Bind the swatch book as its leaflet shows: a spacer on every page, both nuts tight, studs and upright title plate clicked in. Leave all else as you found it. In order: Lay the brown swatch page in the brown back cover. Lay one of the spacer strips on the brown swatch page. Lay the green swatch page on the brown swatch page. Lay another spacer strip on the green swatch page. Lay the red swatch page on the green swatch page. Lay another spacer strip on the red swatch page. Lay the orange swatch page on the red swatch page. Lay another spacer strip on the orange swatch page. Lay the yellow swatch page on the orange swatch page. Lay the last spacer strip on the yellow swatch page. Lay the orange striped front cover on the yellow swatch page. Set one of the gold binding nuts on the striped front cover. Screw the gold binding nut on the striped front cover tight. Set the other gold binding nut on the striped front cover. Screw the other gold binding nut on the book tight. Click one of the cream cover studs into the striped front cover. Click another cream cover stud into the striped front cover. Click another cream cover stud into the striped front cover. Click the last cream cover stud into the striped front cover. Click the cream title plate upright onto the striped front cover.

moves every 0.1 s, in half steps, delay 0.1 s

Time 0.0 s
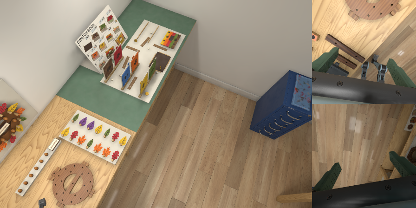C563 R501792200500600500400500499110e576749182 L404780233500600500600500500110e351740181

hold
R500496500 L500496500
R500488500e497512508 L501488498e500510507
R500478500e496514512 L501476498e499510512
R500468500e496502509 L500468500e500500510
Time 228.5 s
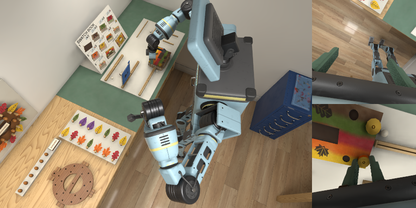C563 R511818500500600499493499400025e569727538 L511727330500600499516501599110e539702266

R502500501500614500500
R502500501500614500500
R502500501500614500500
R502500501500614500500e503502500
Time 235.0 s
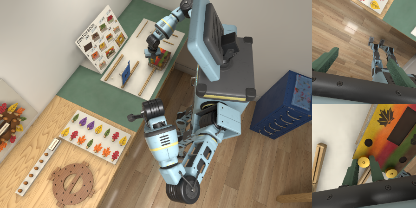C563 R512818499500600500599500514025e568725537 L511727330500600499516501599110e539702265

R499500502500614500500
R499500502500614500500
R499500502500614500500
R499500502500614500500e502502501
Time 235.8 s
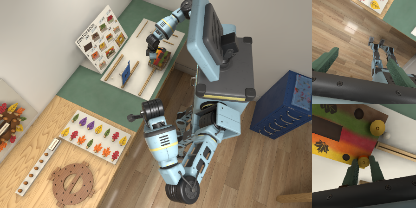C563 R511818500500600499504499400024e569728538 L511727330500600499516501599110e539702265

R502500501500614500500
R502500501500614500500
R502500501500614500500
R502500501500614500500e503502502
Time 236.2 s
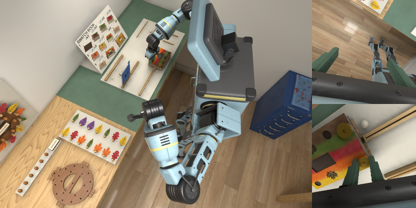C563 R512818500500600500428500430024e570729538 L511727330500600499516501599110e539702265

R502500501500616500500
R502500501500618500500
R502500501500614500500e504504501
R501500498500596500500
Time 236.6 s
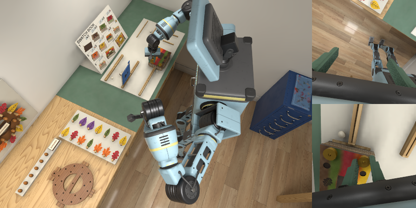C563 R512818500500600500400500506026e571730538 L511727330500600499516501599110e539702265

R501500498500572500500
R500500500500540500500
hold
R500500500
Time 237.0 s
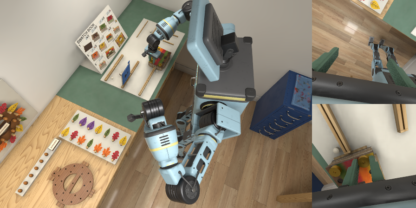C563 R512818500500600500417500555024e572731538 L511727330500600499516501599110e539702265

hold
R500500500500502500510
hold
hold
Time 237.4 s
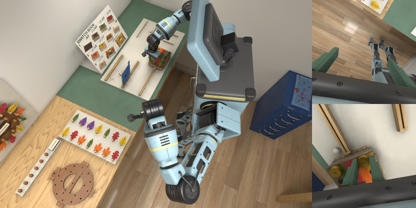C563 R512818500500600500417500556032e572731538 L511727330500600499516501599110e539702265

hold
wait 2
R502480497500488500500
R504464495500478500500
R501470496502484501500
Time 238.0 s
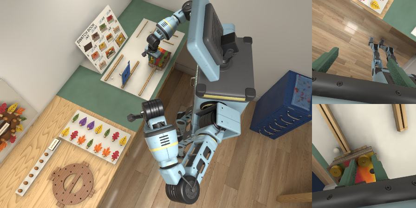C563 R512817500500600500416500554034e572730538 L511727330500600499516501599110e539702265

hold
hold
hold
R504502491498462499487
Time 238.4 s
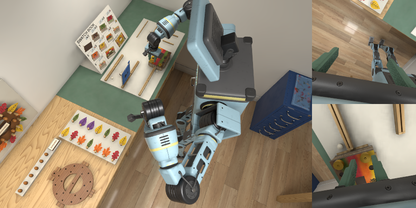C563 R513813500500600500412499548034e573729539 L511727330500600499516501599110e539702265

R512504481498426499500e496494499
R514506478500410500500e494494498
R511506478500408500500e494496498
R512508477500408500500e494500498
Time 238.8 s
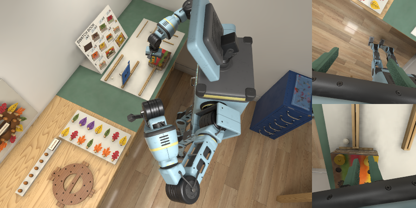C563 R514814497500600500400500506021e572728539 L511727330500600499516501599110e539702265

R512506477500410500500e494500498
R514506478500408500500e492500497
R513506480500408500500e492498497
R514508478498408499500e491498496
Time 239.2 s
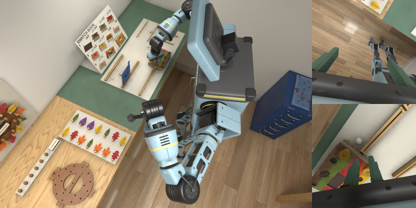C563 R517815492500600500419500442021e571728538 L511727330500600499516501599110e539702265

R511506478500410500500e490498497
R511506478500412500500e488500496
R513508480500416500500e488500496
R509504484500432500500
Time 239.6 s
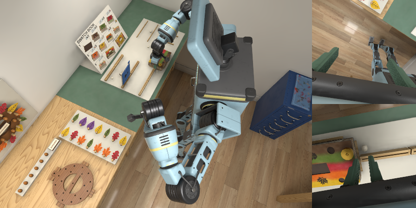C563 R520817487500600500473500404021e568728537 L511727330500600499516501599110e539702266

R506504489500452500500
R502502494500474500500
R501500498
hold
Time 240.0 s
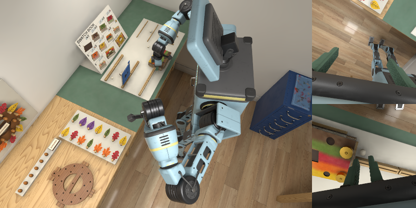C563 R521817485500600500511500401021e567728537 L511727330500600499516501599110e539702265

hold
R499500502500510487500
R500500503498518476500
R499498504498524466500
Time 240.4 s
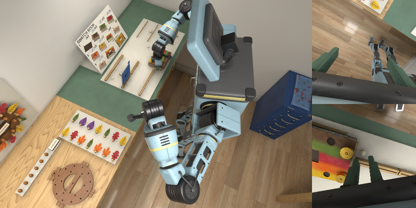C563 R521817485503600500508499400021e566728536 L511727330500600499516501599110e539702266

R501498506499528462500
R499496502501526466500
R500496500501520473500
R502498501501510486500
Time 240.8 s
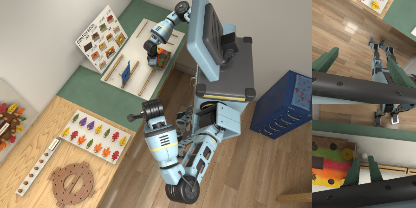C563 R521817486528596496489499401021e559729532 L511727330500600499516501599110e539702266

hold
R500500500500500500500
hold
R500504500
R503520500
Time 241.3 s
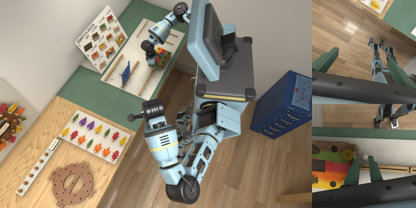C563 R521816486534594494484500401021e557729531 L511727330500600499516501599110e539702265

R507536498
R508538499
R504532501e493510492
R503526500
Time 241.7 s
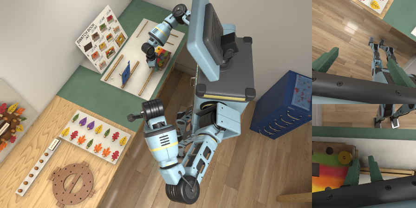C563 R522822485534594494484500401021e556732530 L511727330500600499516501599110e539702265

R501520498
R500512500
hold
hold
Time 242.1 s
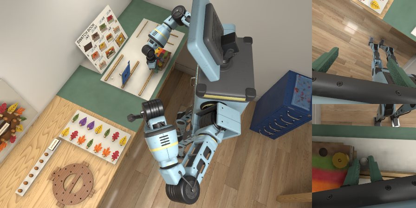C563 R523827485534594494485500401021e555734529 L511727330500600499516501599110e539702265

hold
R502500501500500500479
hold
hold
